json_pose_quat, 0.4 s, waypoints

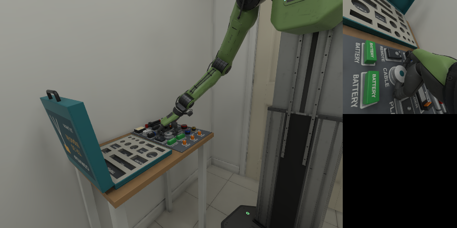R 296 -480 804, -6 -15 -99, 91 -41 1, 24, tips 17 20 107, 17 73 108, 7 44 63, -10 43 56. Base. Camera 728 205 1159, -54 -80 -27, -82 57 -6
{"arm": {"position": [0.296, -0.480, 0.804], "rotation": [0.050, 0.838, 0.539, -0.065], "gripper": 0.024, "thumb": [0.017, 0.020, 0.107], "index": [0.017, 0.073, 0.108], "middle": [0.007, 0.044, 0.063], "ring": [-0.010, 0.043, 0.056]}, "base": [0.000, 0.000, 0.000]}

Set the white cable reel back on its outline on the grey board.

{"arm": {"rotation": [0.051, 0.838, 0.539, -0.065], "gripper": 0.031, "thumb": [0.015, 0.015, 0.108], "index": [0.017, 0.079, 0.108]}}
